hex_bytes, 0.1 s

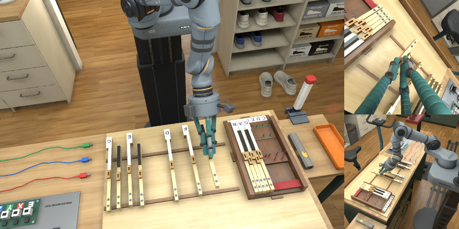R 78 754 450, 9 82 -57, 10 -58 -81, 15. Camera 893, -5 77 63, 100 7 0

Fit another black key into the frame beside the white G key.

9308138147F880E80CE8A
